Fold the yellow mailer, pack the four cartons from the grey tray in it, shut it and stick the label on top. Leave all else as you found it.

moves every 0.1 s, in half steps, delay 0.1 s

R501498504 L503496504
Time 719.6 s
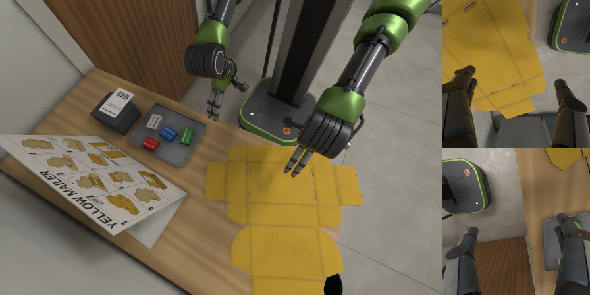C566 R496643358500600500446500416126t500425646i512574647m488574647e512559421 L553644309500600500554500584126t500575645i512426647m488426647e587551361

B502503501
B508511502
B517521504
B525531506
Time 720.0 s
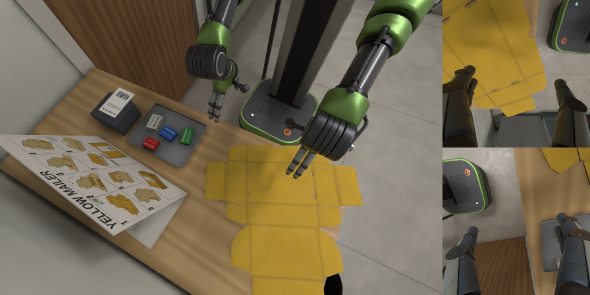C566 R497643355500600500446500416126t500425646i512574647m488574647e513559419 L555643307500600500554500584126t500575645i512426647m488426647e588551359

B531539508
L505504493 B535545509
B538549509
B538549509
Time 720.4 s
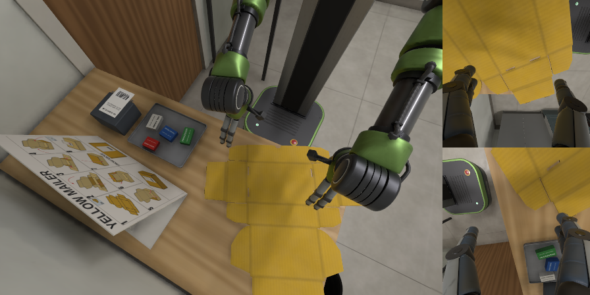C566 R508644330500600500448500414126t500425646i512574647m488574647e521558397 L567644283500600500552500586126t500575645i512426647m488426647e596550339

B536547509
B533543509
B529536507
B522528505
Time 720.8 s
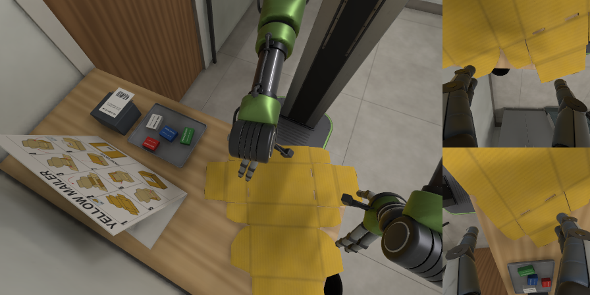C566 R520644304500600500450500413126t500425646i512574647m488574647e532559372 L580644259500600500550500587126t500575645i512426647m488426647e609551315

B514519504
R497496508 B506508502
hold
hold
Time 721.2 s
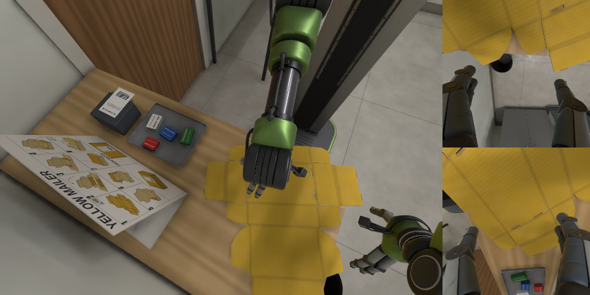C566 R525644295500600501451500413126t500425646i512574647m488574647e537560361 L585644251500600501549499587126t500575645i512426647m488426647e614552306

hold
hold
hold
hold
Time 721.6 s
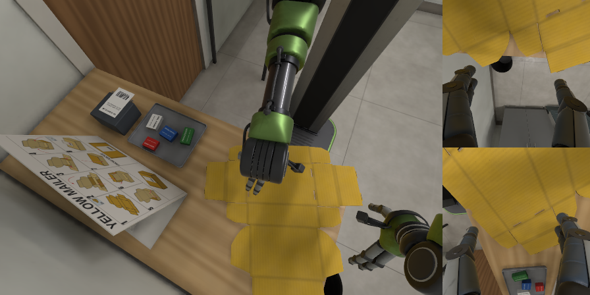C566 R524643297500600500451500413126t500425646i512574647m488574647e536559361 L584643252500600500549500587126t500575645i512426647m488426647e614551305

hold
hold
hold
hold
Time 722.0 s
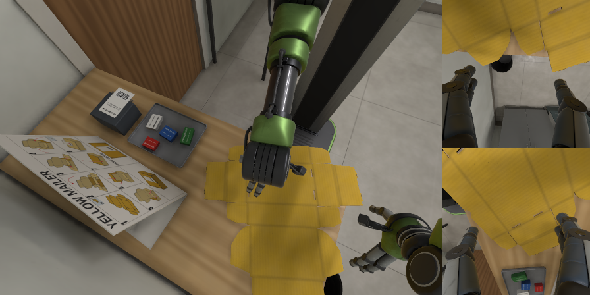C566 R524643296500600500451500413126t500425646i512574647m488574647e536559360 L584644251500600500549500587126t500575645i512426647m488426647e614551305

hold
E499500
E484500
E457500
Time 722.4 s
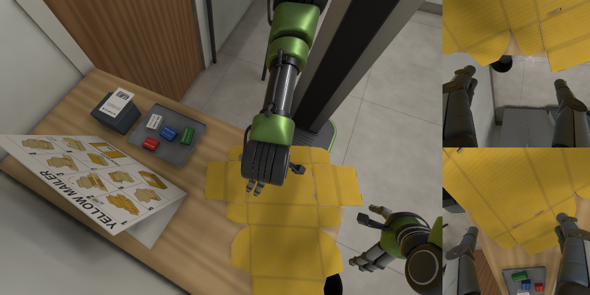C566 R524643296500600500451500413126t500425646i512574647m488574647e536559360 L584644252500600500549500587126t500575645i512426647m488426647e614551305

E430500
E417500
E427500
hold
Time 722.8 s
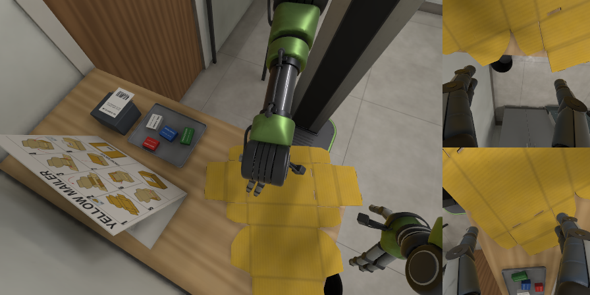C566 R524643296500600500451500413126t500425646i512574647m488574647e536559360 L584644252500600500549500587126t500575645i512426647m488426647e614551305

hold
hold
hold
hold
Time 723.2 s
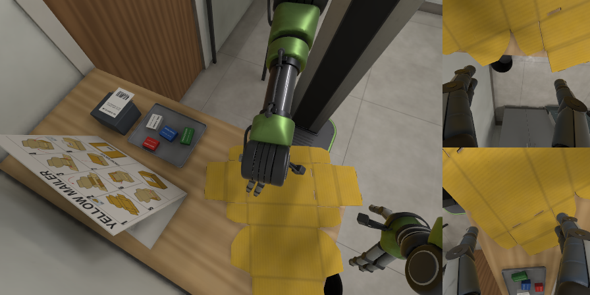C566 R524643296500600500451500413126t500425646i512574647m488574647e536559360 L584644252500600500549500587126t500575645i512426647m488426647e614551305

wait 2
R501506486487484505500 L496502497496504509500t500494500i500506500m500506500
R500512468475468512500 L491506491489510517500t500488500i500512500m500512500
R501516456468454516500 L489506488486514524500t500488500i500512500m500512500
R500512454467452518500 L489504488484514525500t500489500i500511500m500511500
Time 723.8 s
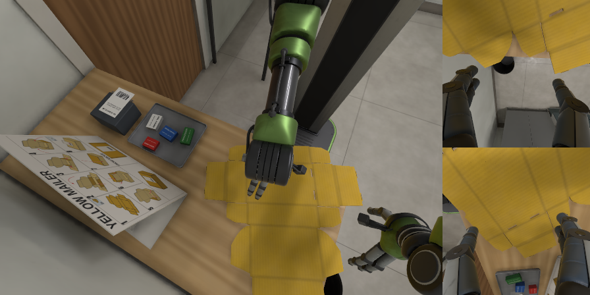C566 R524645293498600493459493409126t500425646i512574647m488574647e538560361 L583645251495600498551504586120t500570646i512432647m488432647e615553307

R500508454468450520500 L489502488484514525500t500489500i500511500m500511500
R501504456470448519500 L490500490483514523500t500489500i500511500m500511500
R503498457472446520500 L490496490482516521500t500489500i500511500m500511500
R505494460474446519500 L492494490484516520500t500489500i500511500m500511500
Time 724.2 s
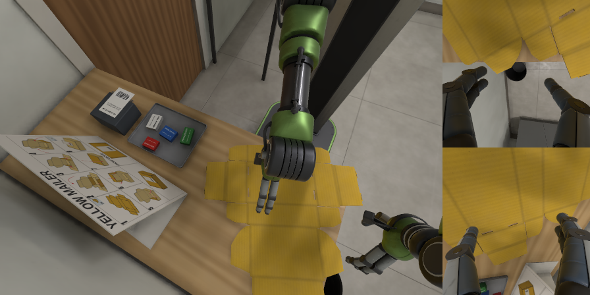C566 R524647284492596472490471405126t500425646i512574647m488574647e542563365 L581645248480597490556520580092t500555646i512446647m488446647e620560313

R509490463478446522500 L493492492483516519500t500489500i500511500m500511500
R513490465480448522500 L495490496483514519500t500489500i500511500m500511500
R516488466484448525500 L495488498482516517500t500498500i500501500m500501500
R517486470487446526500 L496486500482516517500t500491499i500507499m500507499
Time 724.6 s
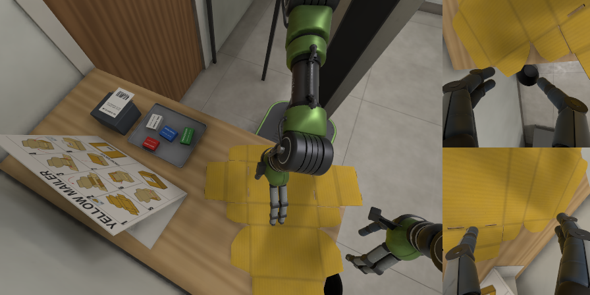C566 R525646276492590456526460412126t500425646i512574647m488574647e545566369 L579644246467593482561535571067t500543646i512458647m488458647e625565319

R517484472490446526500 L496484500484516516500t500497500i500503500m500503500
R518482474490446526500 L498480501484514516500t500495500i500505500m500505500
R520480478490446526500 L498478501483514514500t500492499i500506500m500506500
R523480480490446526500 L499476503483516514500t500480495i500515497m500515497
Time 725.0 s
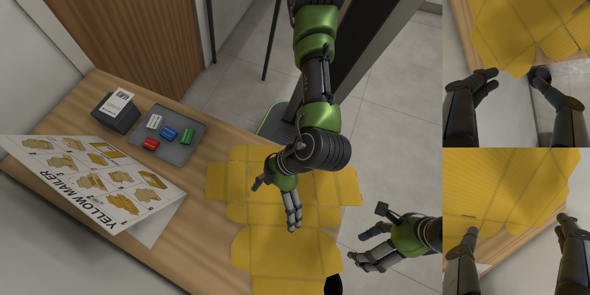C566 R528643270495585448560461430126t500425646i512574647m488574647e548568371 L578641245456587477563548561057t500537646i512463647m488463647e628570325

R523476483490446526500 L500474504482516512500t500495499i500504499m500504499
R522478486490446528500 L500472504480516513500t500506501i500497500m500497500
R523476487494446531500 L502472508479516512500
R524476489496448534500 L502472508481516511500
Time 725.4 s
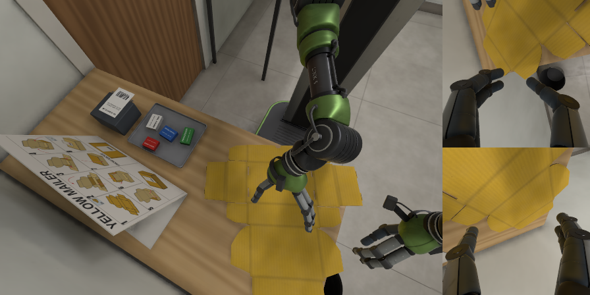C566 R533639266500582442585470458126t500425646i512574647m488574647e550571376 L578637245446580472564560549041t500528644i512470645m488470645e632573331

R524474489497450536500 L503470510481514511500
R525476491497454536500 L503470510483514510500
R516484496497470524500 L503478510488510507500
hold
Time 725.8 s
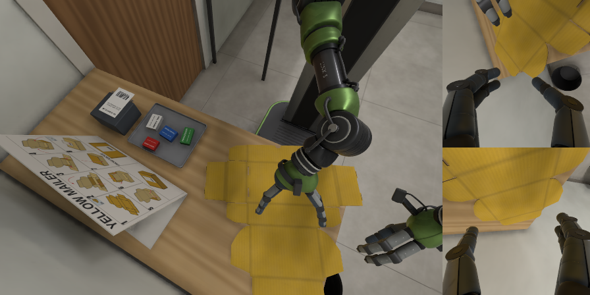C566 R537635264501581441599490488126t500425646i512574647m488574647e552573380 L578632246438572469563569535052t500535645i512466646m488466646e636576337

R501498502499496503500
hold
hold
R499498503
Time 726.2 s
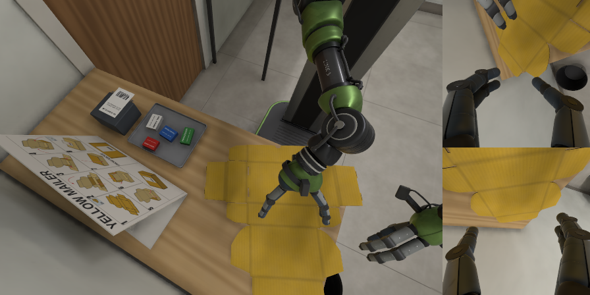C566 R538634264501581441600495494126t500425646i512574647m488574647e553573381 L578631247437571468563571532053t500535645i512466646m488466646e636577339

hold
R500496504 L500496504
R501496506 L500496504
R500496504
hold
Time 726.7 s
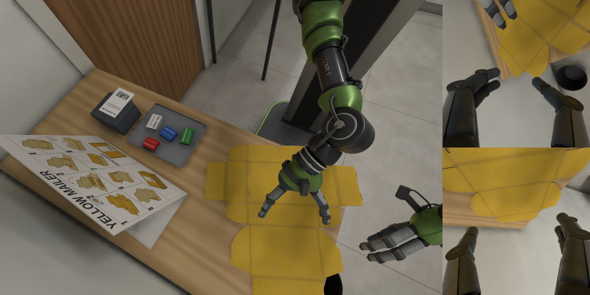C566 R538634264501581441600495494126t500425646i512574647m488574647e553573381 L578630247437571468563571532053t500535645i512466646m488466646e636577339

hold
R499502503 L499502503
R499514503e499514498 L499514503e499514498
R499532503e499532498 L499530503e499532498
R499548503e500546496 L499548503e498546497
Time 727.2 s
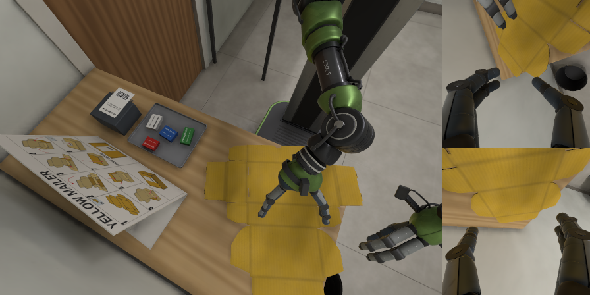C566 R538635264501581441600495494126t500425646i512574647m488574647e553574381 L578631247437571468563571532053t500535645i512466646m488466646e636577339

R499560503e499548494 L501560502e498550497
R499556503e500548496 L501556502e498548497
R499552503e500548496 L501550502e499548498
R501546502e500548496 L499546503e499548498
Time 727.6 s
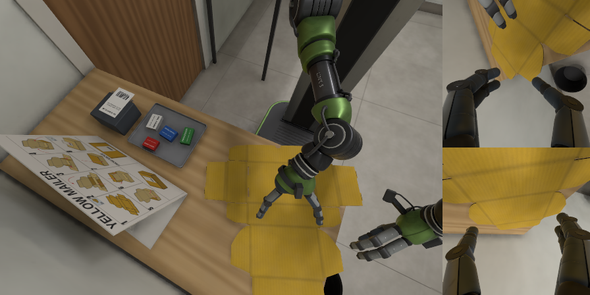C566 R538645264501581441600495494126t500425646i512574647m488574647e553582381 L578641247437571469563571532053t500535645i512466646m488466646e636586339

R501546502e500548496 L500546504e499548498
R501540502e499548498 L499542503e499548498
R499530503e500546500 L499530503e498544497
R499514503
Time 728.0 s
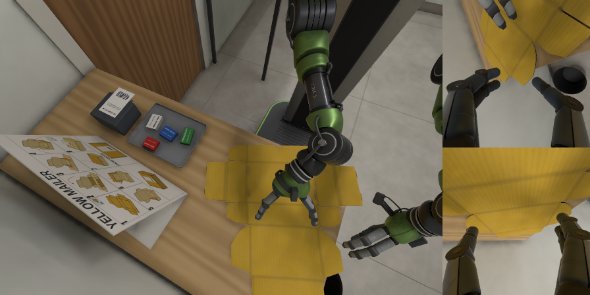C566 R538653264501581441600495494126t500425646i512574647m488574647e553591381 L578650247437571468563571532053t500535645i512466646m488466646e637595339

hold
hold
hold
hold
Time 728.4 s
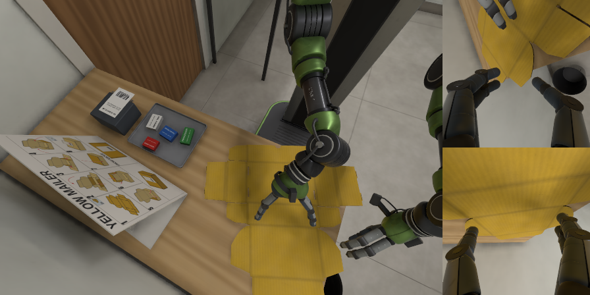C566 R538655264501581441600495494126t500425646i512574647m488574647e553595381 L578652247437571468563571532053t500535645i512466646m488466646e637598339

hold
R498508480504500500500
R497518463509500500500
R498530455512500500500
